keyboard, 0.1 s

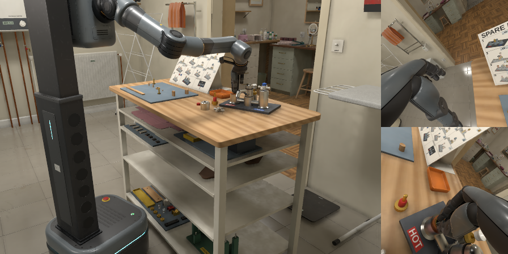R 215 353 1540, -1 100 -2, 8 2 100, 0, tips 17 35 123, 24 51 125, 6 51 125, -13 40 65. L -316 71 2123, 0 100 0, -46 0 -89, 96, tips 17 13 122, 29 -106 123, 6 -107 125, -18 -107 121. Base. Camera 1288, 0 34 94, 100 1 0

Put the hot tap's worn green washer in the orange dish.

R> r1 ring 0 0 -1
